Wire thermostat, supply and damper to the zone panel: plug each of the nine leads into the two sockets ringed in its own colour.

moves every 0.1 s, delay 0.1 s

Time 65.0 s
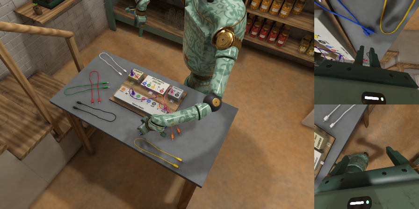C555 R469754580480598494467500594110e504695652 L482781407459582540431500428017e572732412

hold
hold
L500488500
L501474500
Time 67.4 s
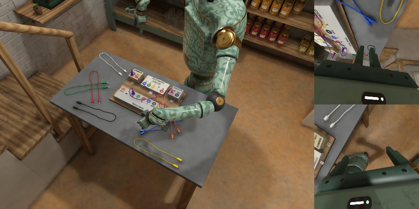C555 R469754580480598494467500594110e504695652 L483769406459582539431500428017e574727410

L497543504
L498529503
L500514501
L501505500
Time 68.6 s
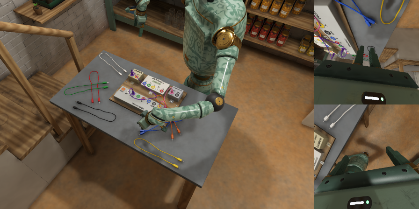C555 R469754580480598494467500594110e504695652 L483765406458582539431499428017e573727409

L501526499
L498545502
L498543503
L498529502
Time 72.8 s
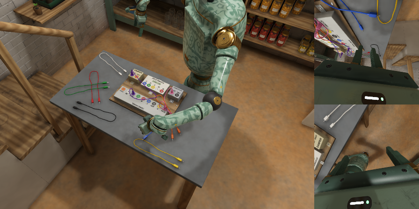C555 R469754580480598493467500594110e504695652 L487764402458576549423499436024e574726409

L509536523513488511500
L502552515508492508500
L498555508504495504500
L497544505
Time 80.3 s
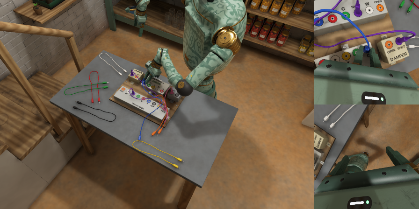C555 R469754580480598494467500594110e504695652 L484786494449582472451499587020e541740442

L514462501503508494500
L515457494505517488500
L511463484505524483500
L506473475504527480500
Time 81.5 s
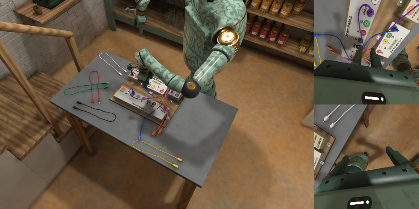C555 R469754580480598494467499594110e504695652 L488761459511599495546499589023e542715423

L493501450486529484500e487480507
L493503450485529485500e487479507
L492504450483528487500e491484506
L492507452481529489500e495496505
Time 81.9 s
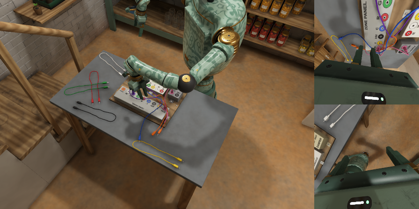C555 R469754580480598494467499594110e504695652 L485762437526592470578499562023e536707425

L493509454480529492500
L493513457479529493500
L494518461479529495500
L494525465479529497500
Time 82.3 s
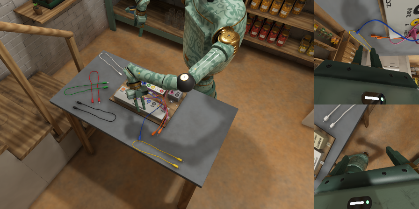C555 R469754580480598494467500594110e504695652 L482767418517576437597499526023e539715425

L495538471481526499500
L496548478485521501500
L498544487491513501500
L499532494
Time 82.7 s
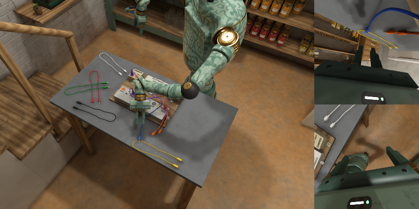C555 R469754580480598494467500594110e504695652 L480783407496558419600499494023e545725425

L499518499
hold
L500500502500501501500
hold
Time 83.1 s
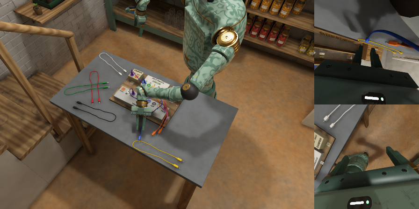C555 R469754580480598494467500594110e504695652 L480789406494557418600499492023e544727426

hold
L499501491500500500494
L499504483
L499509480
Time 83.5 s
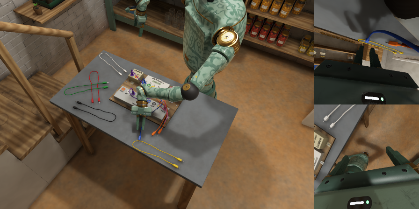C555 R469754580480598494467500594110e504695652 L480790405493557418600499491017e545727426

L499515483
L499517489
L499515494
L499510498
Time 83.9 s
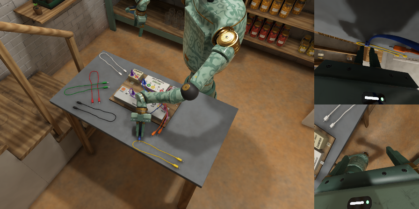C555 R469754580480598494467500594110e504695652 L479796397493557418600499491017e544729428

L501506500500499500483
hold
hold
hold
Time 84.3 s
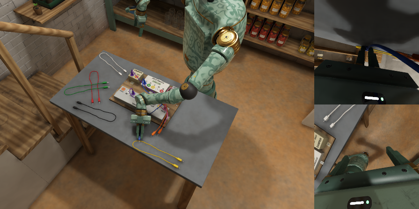C555 R469754580480598493467500594110e504695652 L479798397494556418600500492011e543730429

L501502500
hold
L501502500501500500500
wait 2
L501489501
L501473501
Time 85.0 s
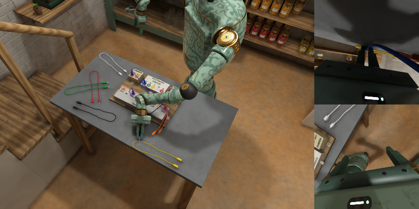C555 R469754580480598494467500594110e504695652 L479798397494557418600500492011e544730429

L501454502503501500500
L502443505507502499500
L503441512515504498500e515466471
L505445521522506496500e516464474
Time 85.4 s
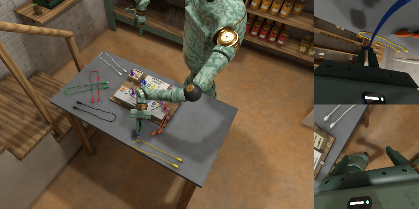C555 R469754580480598493467500594110e504695652 L479778399492563423599500489011e550718417

L507454532527507495500
L509464541531508494500
L510474547532509492500
L511481550532509491500
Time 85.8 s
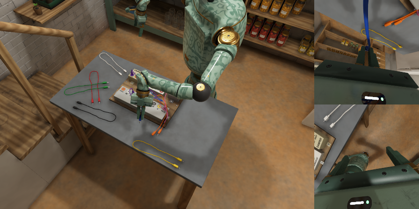C555 R469754580480598494467500594110e504695652 L482760413490588455598500478011e555708410

L511487553532509490500
L511491553532509489500
L511496552531509488500
L511501550531509487500
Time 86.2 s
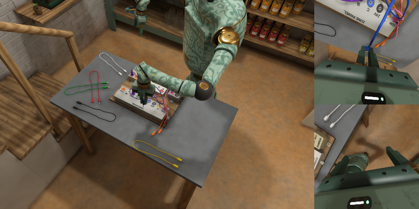C555 R469754580480598494467500594110e504695652 L486755435500600499594500465011e554706411

L510510546531509486500
L508520540529509486500
L506537528524507488500
L504549517518505491500
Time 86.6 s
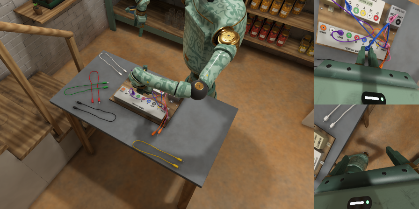C555 R469754580480598494467499594110e504695652 L490760451519592535589499454011e550711415

L503544508510503495500
L502531503
L500515500
hold
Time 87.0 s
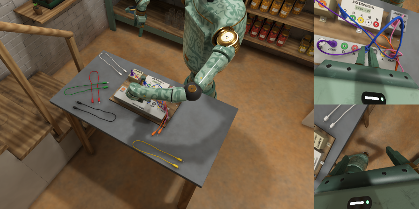C555 R469754580480598494467500594110e504695652 L491778456529582549586500449011e547722422

L500500500
hold
L501500500
L500504500500500499500
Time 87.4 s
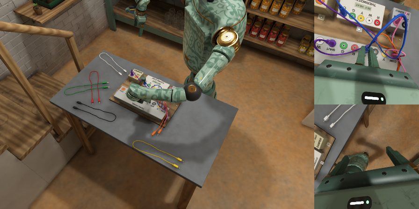C555 R469754580480598494467500594110e504695652 L491779456528583549586500449011e547722422

L500508500501500499500
L500509500
L500506500
L500504500
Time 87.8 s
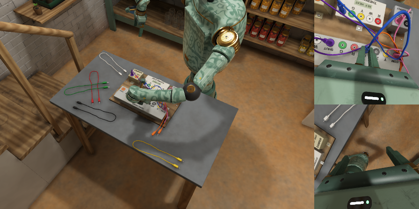C555 R469754580480598494467500594110e504695652 L491782456529582549586500449011e546724423

L500504500
hold
L501502500
L501501500
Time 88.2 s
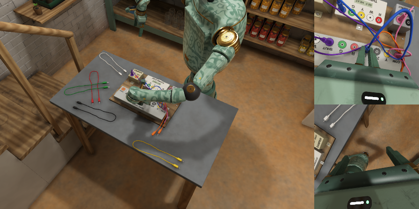C555 R469754580480598494467500594110e504695652 L490783455529582549586500449011e546725424

hold
L501501500
L501504500
L501508500
L501512500
L501515500
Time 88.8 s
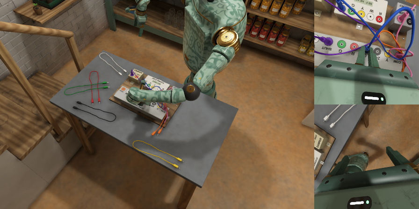C555 R470754580480598494467500594110e504695652 L490784455529582550586500449011e546725424

L501514500
L501510500
L501505500
L501500500
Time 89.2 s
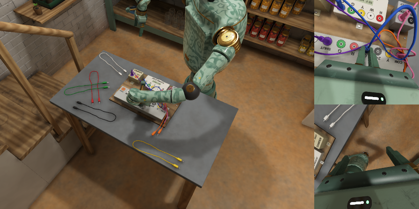C555 R470754580480598493467500594110e504695652 L490785455529581550586500449011e545726425

L501499500
hold
hold
hold
L500498500500500500510
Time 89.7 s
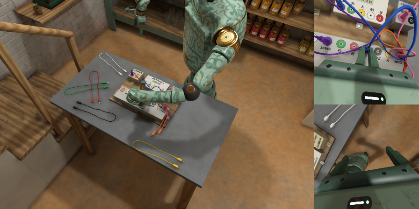C555 R469754580480598494467500594110e504695652 L490785455529582549586500450011e546726424

L501498500500500500509
L500497500
L498489496
L495476490499500500500
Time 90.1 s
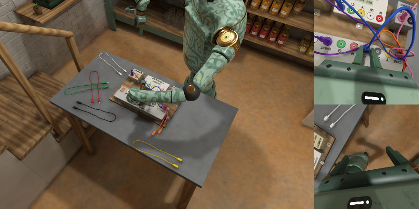C555 R469754580480598494467500594110e504695652 L490784455529582549586500450020e545725424

L494461481494503503500
L494452474489506507503
L500456468483508512500
L508468465478510516500
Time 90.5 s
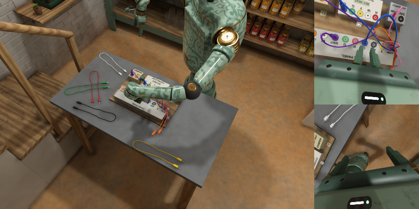C555 R469754580480598494467500594110e504695652 L488770448526587541584500446022e546717420

L514479463476512518500
L518487463477512519500
L520494463479512520500
L521499463479513521504
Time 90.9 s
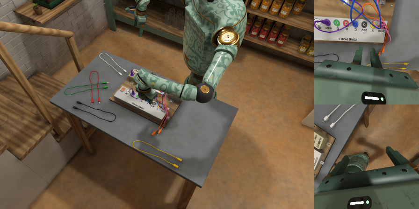C555 R469754580480598493467500594110e504695652 L494760431502600502573500432023e565711407

L521504464480512522500
L519510465481512523505
L516521468482512524500
L512531473483512524500
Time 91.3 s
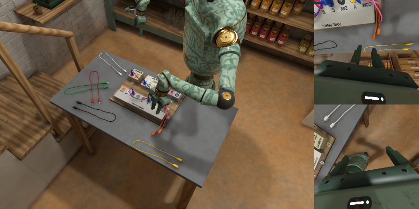C555 R469754580480598493467500594110e504695652 L503763415468592476560500420029e591712401

L506544482487509519500
L501552490492506512500
L498546495497503506500
L498532497
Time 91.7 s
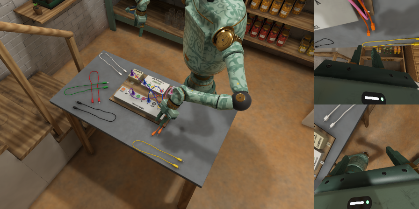C555 R469754580480598493467500594110e504695652 L505781409445577467550499414029e599717403

L499517499
L500506500500500500500
hold
hold
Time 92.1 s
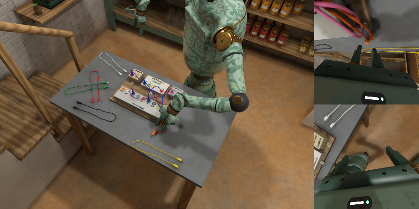C555 R469754580480598494467500594110e504695652 L504788408444577468550500413029e599719403

L493502496500496499487e489504501
L486506493501492498500
L485514493502487497500
L490520494503484496500
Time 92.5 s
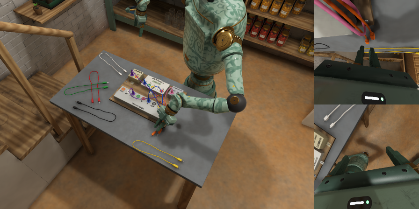C555 R470754580480598494467499594110e504695652 L502789407447578465555499416016e595721404

L495520495503485497500
L498517497502489498500
L500511499501494499500
L500506500500498499484
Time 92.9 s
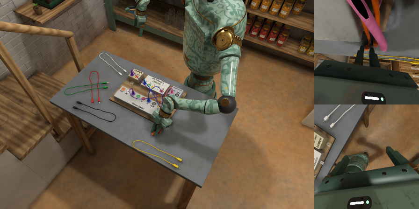C555 R469754580480598494467499594110e504695652 L499797404459581459570500429016e587728407

hold
L501502500500500500500
hold
hold
